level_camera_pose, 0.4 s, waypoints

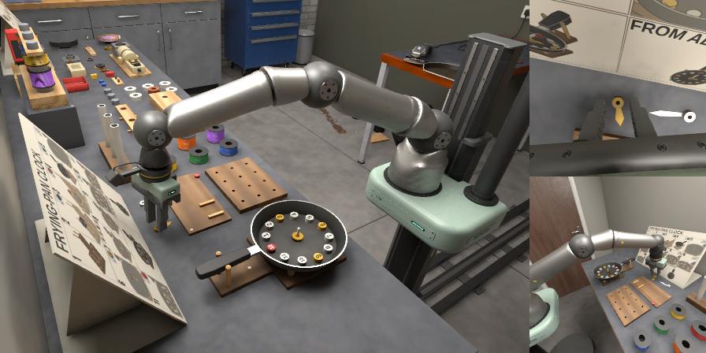R -210 572 623, -7 99 -8, -76 0 65, 31. Camera 600, 3 57 82, 100 -6 0
R447643406493599492424500565031

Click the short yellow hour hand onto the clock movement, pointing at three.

R448646406493599492424500565031
